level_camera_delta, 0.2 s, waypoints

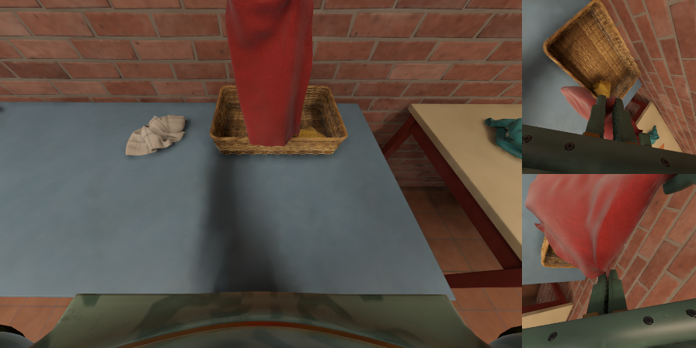R 74 59 379, 0 75 66, -62 -52 59, 2. L -59 53 382, 29 83 47, 72 -52 46, 11. Base. Head 0 56. Camera 497, 0 83 56, 100 0 0

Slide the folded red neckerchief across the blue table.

R501500501500500500499 L500500500500500500495 B521502500
